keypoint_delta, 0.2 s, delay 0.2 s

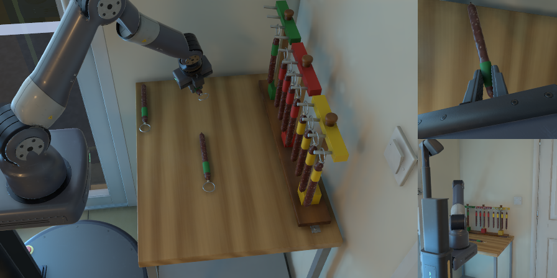R -34 985 1084, 8 94 34, 87 -23 43, 17. Base. Camera 1078, 1 75 66, 100 -1 0

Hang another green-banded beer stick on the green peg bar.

R511468532541505471524501478
